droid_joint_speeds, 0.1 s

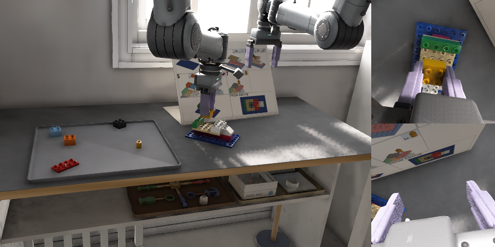R joints 9 0 0 91 0 -101 0, 486 -247 210, 0 0 -100, 0 -100 0, 94. L joints 0 -3 -39 82 21 -83 66, 348 7 93, 0 0 -100, 75 -67 0, 30. Torso joints 679. Base. Camera -666 417 486, 88 -30 -38, -30 -95 6

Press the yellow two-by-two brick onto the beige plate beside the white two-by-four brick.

[0.00, 0.00, 0.00, 0.00, 0.00, 0.00, 0.00, 0.00, 0.01, -0.05, 0.01, -0.11, -0.01, 0.09, 0.01, 1.00, 0.000, 0.000, 0.000, 0.00]
